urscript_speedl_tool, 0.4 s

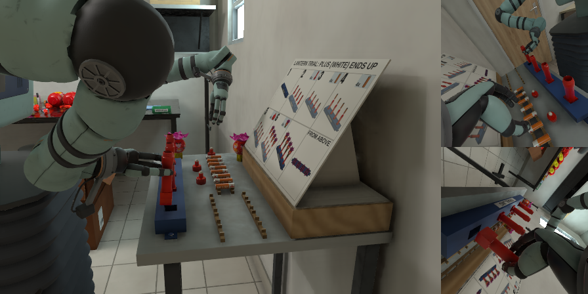R -107 212 579, 96 25 15, -16 1 99, 15, tips 13 24 104, 18 52 105, 3 52 105. L -21 175 908, -23 97 -6, -27 0 96, 39, tips 13 -14 104, 18 -66 105, 3 -66 105. Base. Camera 1107, 0 28 96, 100 0 0

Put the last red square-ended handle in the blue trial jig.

speedl(in_tool([0.006, 0.000, 0.004, -0.06, -0.14, 0.04]), a=5) # right
rq_move(253) # right
set_thumb([0.000, 0.000, 0.000]) # right
set_index([0.000, 0.000, 0.000]) # right
set_middle([0.000, 0.000, 0.000]) # right
speedl(in_tool([0.000, 0.000, 0.000, 0.00, 0.00, 0.00]), a=5) # left
rq_move(129) # left
set_thumb([0.000, 0.000, 0.000]) # left
set_index([0.000, 0.000, 0.000]) # left
set_middle([0.000, 0.000, 0.000]) # left
set_base([0.000, 0.000, 0.000])
